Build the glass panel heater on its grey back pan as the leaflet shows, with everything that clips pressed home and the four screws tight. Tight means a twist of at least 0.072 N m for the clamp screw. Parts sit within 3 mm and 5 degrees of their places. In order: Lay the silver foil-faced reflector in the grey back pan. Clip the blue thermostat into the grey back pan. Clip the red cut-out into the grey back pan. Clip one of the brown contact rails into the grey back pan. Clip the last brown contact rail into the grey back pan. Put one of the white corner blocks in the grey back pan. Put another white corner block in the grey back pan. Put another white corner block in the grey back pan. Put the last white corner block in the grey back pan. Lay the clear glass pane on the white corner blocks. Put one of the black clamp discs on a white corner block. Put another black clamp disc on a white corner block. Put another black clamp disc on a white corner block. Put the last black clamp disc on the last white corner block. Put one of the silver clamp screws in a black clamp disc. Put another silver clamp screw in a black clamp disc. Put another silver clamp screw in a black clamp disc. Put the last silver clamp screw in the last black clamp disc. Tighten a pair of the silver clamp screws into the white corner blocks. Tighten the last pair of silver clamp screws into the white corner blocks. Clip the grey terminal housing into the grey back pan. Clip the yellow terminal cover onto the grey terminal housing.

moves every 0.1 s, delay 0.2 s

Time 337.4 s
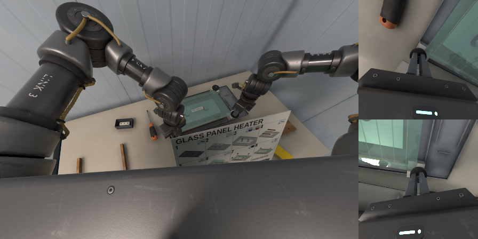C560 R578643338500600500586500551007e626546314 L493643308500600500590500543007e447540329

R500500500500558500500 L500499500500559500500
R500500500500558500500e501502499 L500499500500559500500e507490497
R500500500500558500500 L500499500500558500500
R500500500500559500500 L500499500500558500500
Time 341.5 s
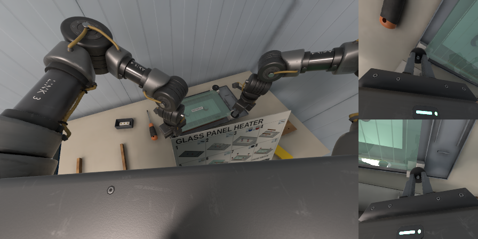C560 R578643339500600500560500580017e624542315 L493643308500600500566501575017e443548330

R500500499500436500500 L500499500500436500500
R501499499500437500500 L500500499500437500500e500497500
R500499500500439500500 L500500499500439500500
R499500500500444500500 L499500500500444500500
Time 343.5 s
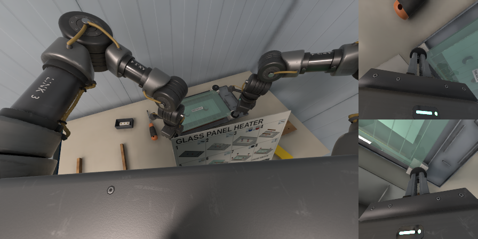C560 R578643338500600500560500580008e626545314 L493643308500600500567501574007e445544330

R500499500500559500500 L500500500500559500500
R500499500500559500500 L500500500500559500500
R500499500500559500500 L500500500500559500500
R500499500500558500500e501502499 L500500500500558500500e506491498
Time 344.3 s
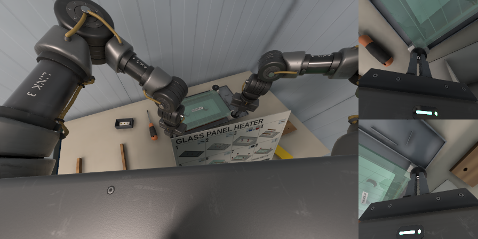C560 R578643338500600500581500442008e627548313 L493643308500600500576500434007e449538329

R501499500500559500500 L500499500500559500500
R501499500500560500500 L500499500500559500500e504490498
R501499500500559500500 L500499500500559500500
R501499500500559500500 L500499500500559500500
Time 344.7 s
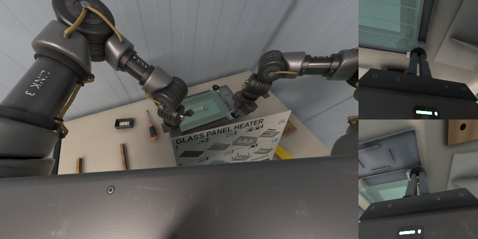C560 R578643338500600500517500402008e627549313 L493643308500600500509500400007e450535328

R501499500500559500500e502502500 L500499500500559500500
R501499500500559500500e499495501 L500499500500559500500e497502501
R501499500500559500500e499492501 L500499500500559500500
R501499500500555500500 L500499500500555500500
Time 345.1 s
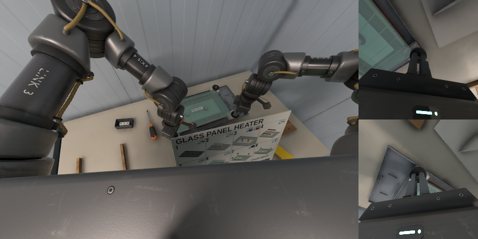C560 R578643339500600500443500418008e627550313 L493643308500600500436500423007e451533328

R501499500500537500500 L500499500500537500500
R501499500500517500500 L500499500500517500500
hold
hold
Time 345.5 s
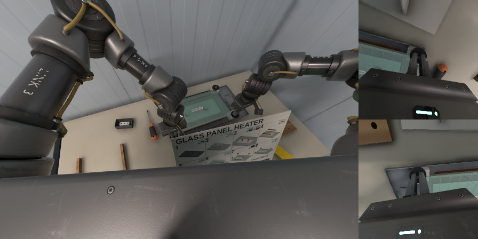C560 R578643339500600500410500457008e627550313 L493643308500600500406500465007e451533328

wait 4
L500498500
hold
hold
R500499500500498500510 L500498500500499500510
R500499500500494500509 L500498500500494500509
R500499500500474500500e499495501 L500498500500475500500
R500500499500454500500 L500500499500454500500
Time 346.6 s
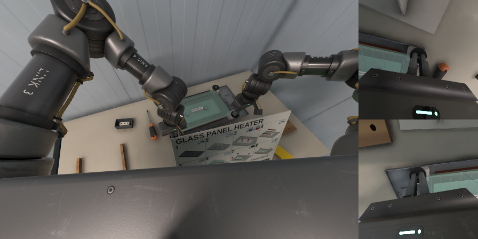C560 R578643339500600500411500455018e627550313 L493643308500600500407500463017e451533328

R500500499500440500500 L500501499500440500500
R500500500500437500500e498496501 L500500499500437500500
R500500500500436500500 L500500500500436500500
R500500500500436500500 L500500500501436500500e496506502
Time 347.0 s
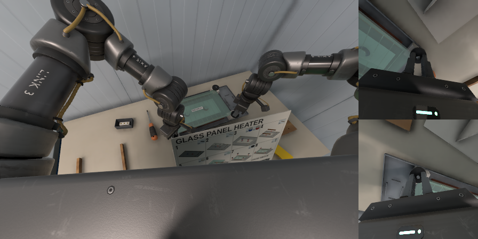C560 R578643339500600500458500409017e627548313 L493643308500600500451500413016e449536328

R499500499500436500500 L500500500501436500500
R500500500500436500500e497493502 L499499500501437500500
R500500500501436500500 L500500500500436500500
R500499500501436500500 L500500500500436500500e495507502
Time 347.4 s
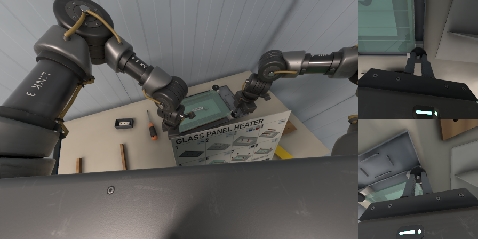C560 R578643339500600500540500408017e626546314 L493643308500600501532501405016e448539329

R499499500500436500500 L500500500500436500500
R500499500500436500500 L500500500500436500500
R500500500500437500500e498494502 L500500499500437500500e496507501
R500500500500437500500 L499500500500436500500
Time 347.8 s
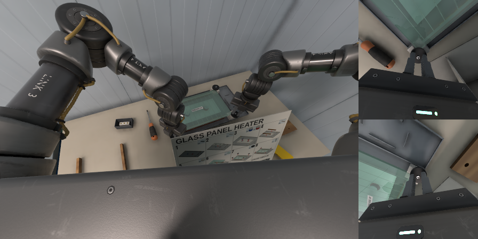C560 R578643339500600500595500469017e626544314 L493642308500600500592500460016e446542330

R500500500500437500500 L500499500500437500500
R500500499500436500500e498494501 L499500500500436500500e498507500
R500500499500436500500 L500500499500436500500
R500499500500436500500e500500500 L500500499500436500500
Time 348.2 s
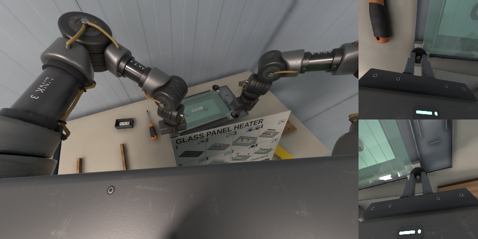C560 R578643339500600500587500549017e625543314 L493643308500600500591500541016e444545330

R499500500500436500500 L500500499500437500500
R500500500500436500500 L500500500500436500500
R500500500500436500500 L500500500500436500500e503495499
R500499500500437500500 L500500500500437500500
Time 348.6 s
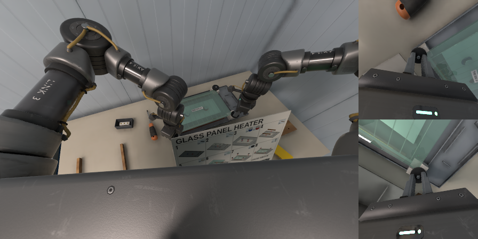C560 R578643339500600500522500598017e625542315 L493643308500600500530500595016e443548330

R500499500500439500500 L500500500500439500500e503495499
R500500499500444500500 L500500500500444500500
R500500500500463500500 L499500500500463500500
R499500500500483500483 L500500500500483500483
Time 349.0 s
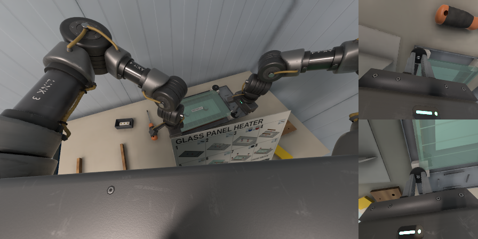C560 R578643339500600500446500584017e624541315 L493643308500600500453500588016e443547330

R500500500500495500500 L500500500500495500500
R500500500500498500500 L500499500500498500500
R500500500500498500500 L500499500500498500500
R500500500500501500500 L500499500500501500500
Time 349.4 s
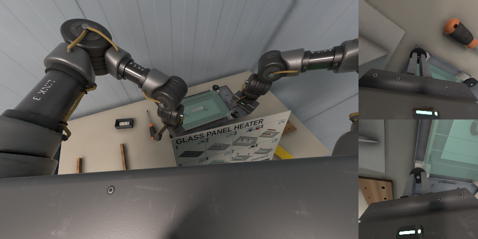C560 R578643339500600500432500574008e624541315 L493643308500600500439500579008e443548330

R500500500500519500500 L500499500500520500500
R500500500500541500500 L500499500500541500500
R500500500500556500500e502503499 L500499500500555500500
R500500500500559500500 L500499500500558500500
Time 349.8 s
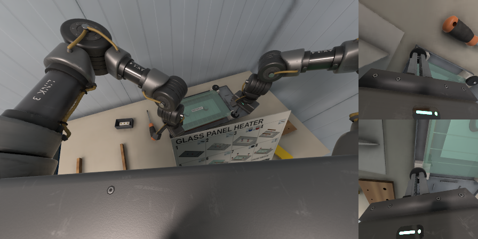C560 R578643339500600500451500587008e625542315 L493643308500600500459500591007e443547330

R500500500500558500500 L500499500500558500500e504491499
R500500500500558500500 L500499500500559500500
R500499500500559500500 L500499500500559500500
R500499500500559500500e501503499 L500499500500559500500e505490499
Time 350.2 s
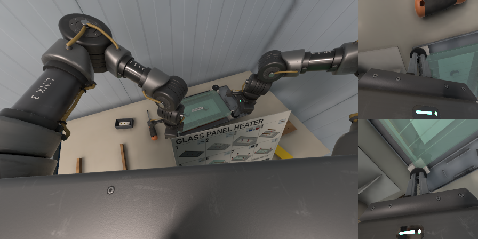C560 R578643339500600500526500597008e625543314 L493643308500600500534500594007e445544330

R500499500500559500500 L500499500500559500500
R500499500500559500500 L500499500500559500500
R500499500500559500500 L500499500500559500500
R500499500500559500500e502503499 L500499500500559500500e505490498
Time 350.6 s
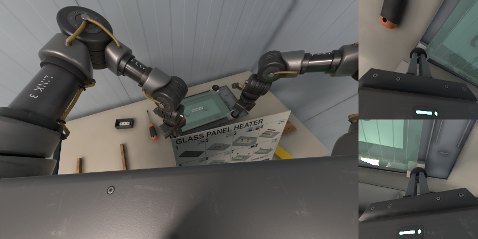C560 R578643338500600500586500551008e626545314 L493643308500600500590500543007e446542330

R500499500500559500500 L500499500500559500500
R500499500500559500500 L500499500500559500500
R500499500500559500500e502502499 L500499500500559500500
R500499500500559500500 L500499500501559500500
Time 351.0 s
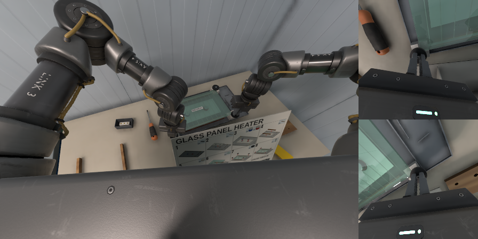C560 R578643338500600500597500477008e626547314 L493643308500600500595500468008e448538329

R500499500500559500500 L500499500501559500500
R500499500500559500500 L500499500500559500500e504490498
R500499500500558500500 L500499500500558500500
R500499500500559500500e502502499 L500499500500558500500
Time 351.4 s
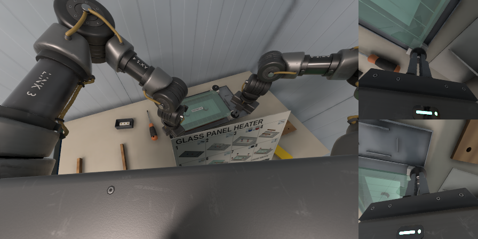C560 R578643338500600500553500415008e627549313 L493643308500600500545500411008e449536328

R500499500500559500500 L500499500500559500500
R500499500500559500500 L500499500500559500500
R500499500500559500500 L500499500500559500500e497501501
R500499500500559500500e501502500 L500499500500558500500
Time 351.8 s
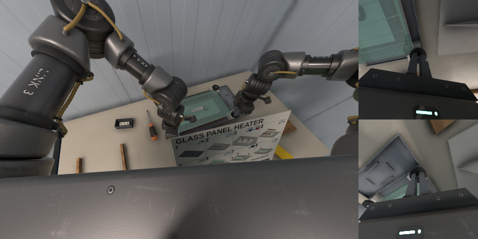C560 R578643339500600500479500402008e627550313 L493643308500600500470500405008e451533328

R500499500500559500500e499493501 L500499500500559500500
R500499500500555500500 L500499500500555500500
R500499500500537500500e499494501 L500499500500537500500
L500499500500517500500
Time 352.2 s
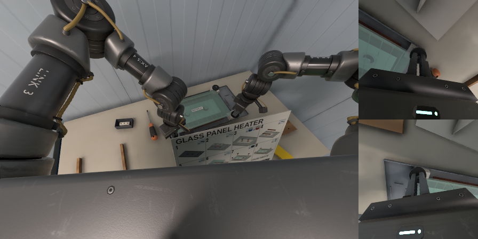C560 R578643339500600500417500444008e627549313 L493643308500600500413500451008e451533328

R500499500500504500500 L500499500500504500500
hold
hold
hold
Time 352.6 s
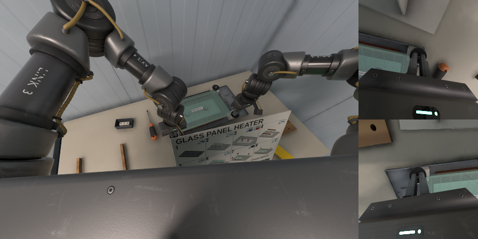C560 R578643339500600500410500457008e627549313 L493643308500600500406500465008e451532327

R500499500500499500510 L500499500500499500510
R500499500500494500509 L500499500500494500509
R500499500500475500500 L500499500500475500500
R500499500500454500500 L500499500500454500500
R500500499500440500500e498495501 L499500500500440500500
R500500500500436500500 L499500500500436500500
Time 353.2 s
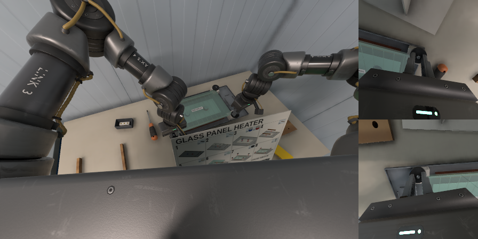C560 R578643339500600500420500441017e627549313 L493643308500600500415500448017e450533328

R500500500500436500500 L500500499500437500500
R500500500500436500500 L500500499500436500500e496507502
R500500499500436500500 L500500500500436500500
R500500500500437500500e497493502 L500500500500437500500
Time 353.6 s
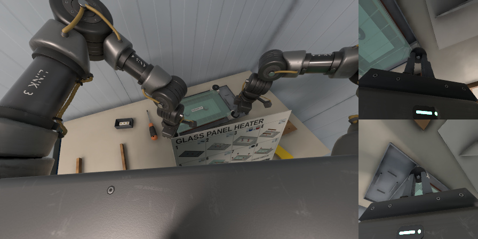C560 R578643339500600500489500401017e627547313 L493642308500600500480500402017e448537329

R499499500500436500500 L500500500500436500500
R500499500500437500500 L500500500500437500500
R500500499500437500500 L499500500500437500500e497507501
R500500500500437501500 L500500500500437501500
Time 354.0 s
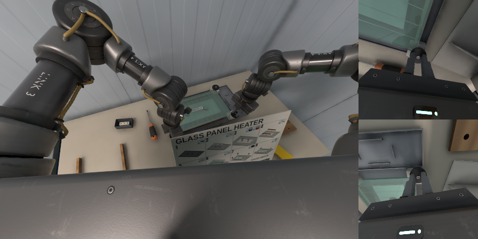C560 R578643339500600500567500426017e626545314 L493642308500600500560500420017e446540329

R500500500500437501500e498493501 L500499499500436501500
R500500500500436500500 L500500499500436500500
R500500500500436500500 L499500500500436500500
R499499500500436500500 L499500500500436500500e496506501
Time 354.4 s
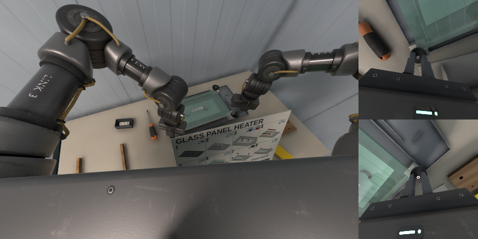C560 R578643339500600500600500499017e625543314 L493643308499600500600501490017e445543330

R500499500500436500500e502500499 L500500500500436500500
R500500500500436500500 L501500500500437500500
R501500499500437500500 L501500499500437500500
R500500500500436500500 L500500500500436500500
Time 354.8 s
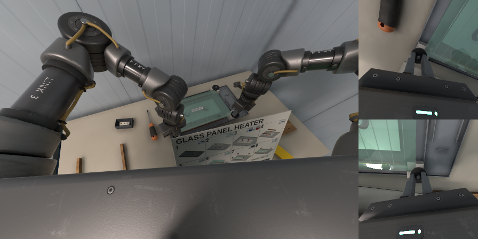C560 R578643339500600500567500574017e625543315 L493643308500600500574500568017e444546330

R499499500500437501500 L499500500500437500500e499502500
R499500500500437500500e501501500 L499500500500437500500e502492499
R500500500500439500500 L500499500500439500500
R501501499500444500500 L500500499500444500500
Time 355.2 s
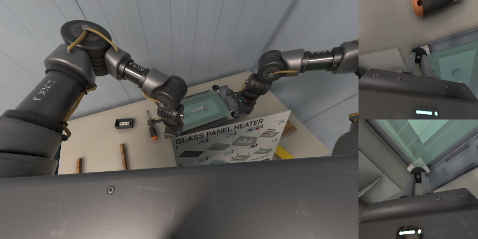C560 R578643339500600500490500600017e625542315 L493643308500600500499500600017e444547330

R500499500500464500500 L500500500500464500500
R499499500500483500483 L499500500500483500483
R499499500500495500500 L500499500500495500500
R500500500500498500500 L500500499500498500500
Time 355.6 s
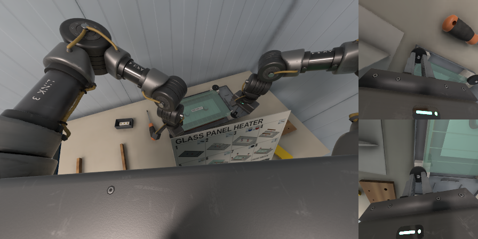C560 R578643339500600500434500575017e624542315 L493643308500600500441500581017e443548330

R500500500500498500500 L500500500500498500500
R500500500500501500500 L500500500500501500500
R500500500500520500500 L500500500500520500500e502493500
R500500500500541500500 L500500500500541500500
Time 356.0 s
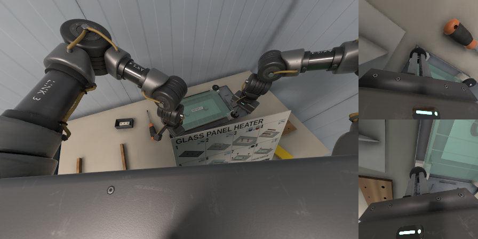C560 R578643339500600500432500573008e624542315 L493643308500600500438500579007e443548331

R500500500500555500500 L500500500500555500500
R500500500500558500500 L500500500500558500500
R500500500500559500500 L500500500500559500500
R500500500500559500500 L500500500500559500500e506492498
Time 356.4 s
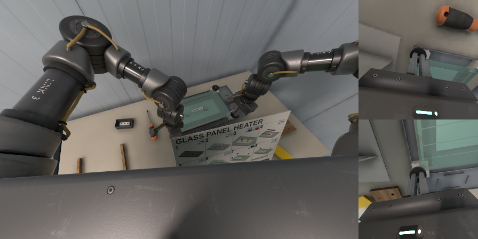C560 R578643339500600500478500597008e625544314 L493643308500600500486500599007e444546330

R500500500500559500500 L500500500500559500500
R500500500500559500500e501504499 L500500500500559500500
R500500500500559500500 L500500499500559500500
R500500500500559500500 L500500499500559500500e507492498
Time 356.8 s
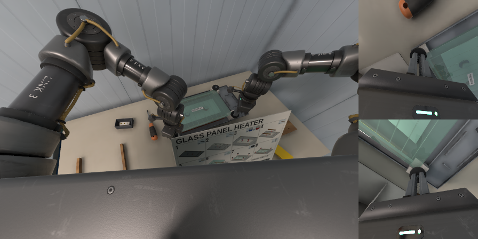C560 R578642339500600500552500586008e626546314 L493642308500600500559500581007e445542330

R500500500500559500500 L500500499500559500500
R500500500500559500500 L500500499500559500500
R500500500500559500500e501503499 L500500499500559500500e506491498
R500500500500558500500 L500500499500558500500
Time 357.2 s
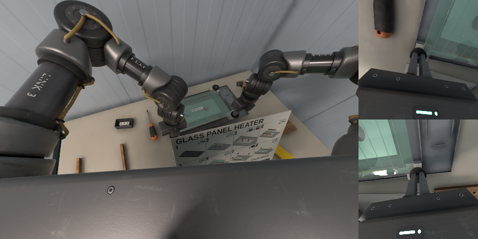C560 R578643338500600500597500525008e627548313 L493643308500600500599500516007e447539329

R500500500500559500500 L500500499500559500500
R500500500500559500500 L500500499500559500500
R500500500500559500500e500503499 L500500499500559500500
R500500500500559500500 L499500500500559500500
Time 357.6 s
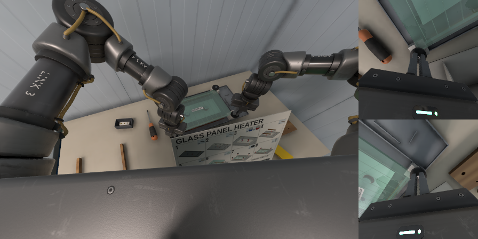C560 R578643338500600500587500450008e627549313 L493643308500600500582500443007e449536329

R500500500500559500500 L499500500500559500500e507490497
R500500500500559500500e500500500 L499500500500559500500
R500500500500559500500e498493501 L499500500500559500500
R500500500500559500500 L499500500500559500500e497503501
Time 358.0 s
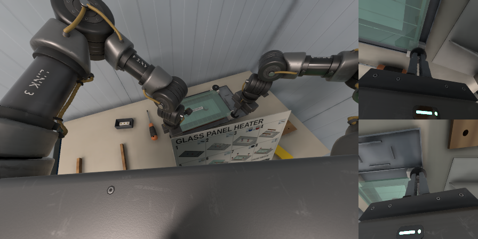C560 R578643339500600500527500404008e628551313 L493643308500600500518500402007e451533328

R500500500500559500500 L499500500500559500500
R500500500500559500500 L499500500500559500500
R500500500500559500500 L499500500500558500500
R500500500500555500500e500501500 L500500500501555500500
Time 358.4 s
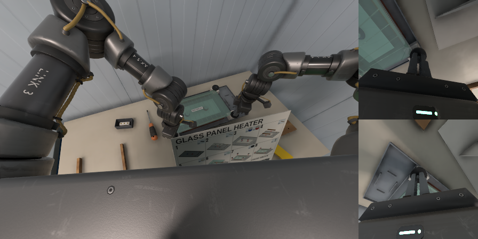C560 R578643338500600500452500412008e628550313 L493643308501600500444500417007e451533328

R500500500500537500500 L500500500501537500500
L500500500500517500500
R500500500500504500500
hold
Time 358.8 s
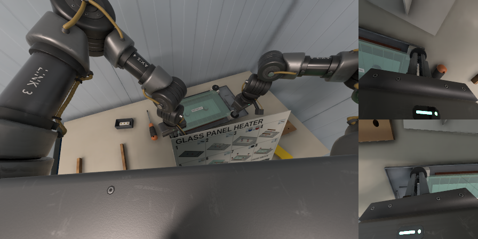C560 R578643339500600500410500456008e628550313 L493643308501600500407501464007e452532327

hold
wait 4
R500500500500499500510 L500501500500499500510
R500500500500494500509 L500501500500494500500
R500500500500475500500 L500501500500475500500
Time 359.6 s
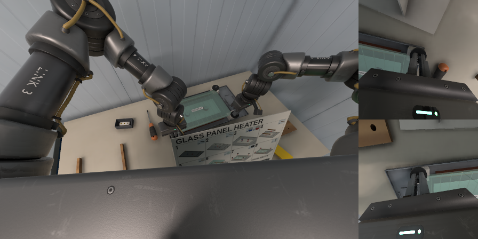C560 R578643339500600500410500457008e627551313 L493643308501600500406500465007e452532327

R500500500500454500500 L500501500500454500500
R500499500500440500500 L500500501500441500500
R500499500500436500500e498493501 L500500500500437500500
R500499500500436500500 L500500500500436500500
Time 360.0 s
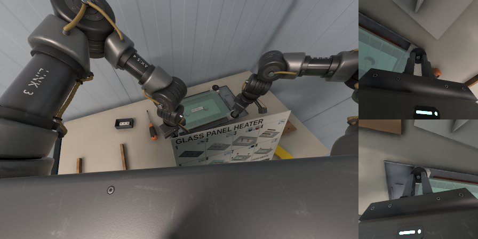C560 R578643338500600500441500419017e627550313 L493643308500600500434500425017e450534328

R500500500500437500500 L500499500500436500500
R499501499500436500500 L500500500500436500500e497507501
R499500500500436500500 L500500500500436500500
R500499500500436500500e499494501 L499500500500436501500
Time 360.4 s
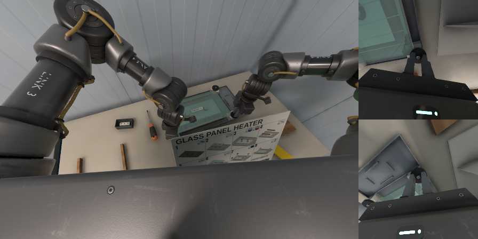C560 R578644339500600500520500402017e627549313 L493644308500600500511500401017e448538329

R500499500500437500500 L499500500500437500500
R500500500500437500500 L500500499500437500500
R500501500500436500500e498495502 L500500499500436500500e499507500
R500500500500436500500 L500500500500436501500
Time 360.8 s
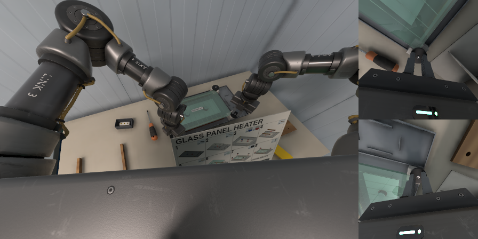C560 R578643339500600500586500449017e626547314 L493643308500600500581500442017e446541330

R500499500501436500500 L500500500500436500500
R500500499500437500500e499494501 L500500499500437500500
R500500500500436500500 L499500500500436500500
R499500500500436500500 L500500500500436500500e499506500
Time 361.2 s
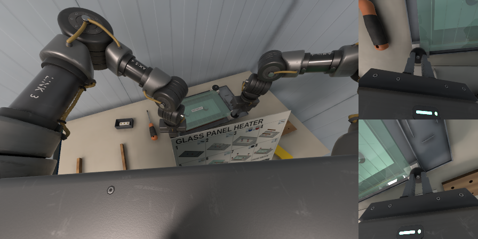C560 R578643338500600500595500530017e626545314 L493643308500600500598500522017e445544330

R500500500500436500500 L500500500500436500500
R500500500500437500500 L500499500500437500500
R500500500500436500500e498493501 L500500499500436500500
R500499500500437500500e499499500 L500500500500437500500
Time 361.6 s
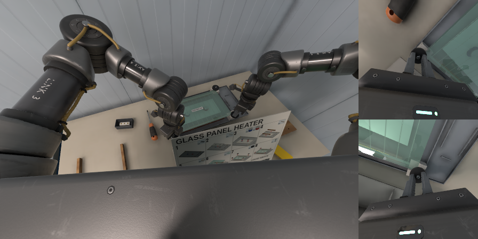C560 R578643339500600500541500591017e625543315 L493643308500600500549500587017e444547330

R500499500500436500500 L500500500500437500500e500500500
R500500499499439500500 L500499500500439500500e504491499
R500500499500444500500 L500500500500444500500
R500500500500464500500 L500500499500463500500
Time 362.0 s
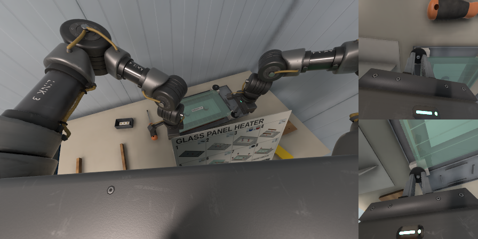C560 R579643339500600500461500592017e625542315 L493643308500600500469500595017e444547330

R500500500500483500483 L499501500500483500483
L499500500500496500500
R500500500500498500500 L500500500500498500500
R500500500500498500500 L500500500500497500500
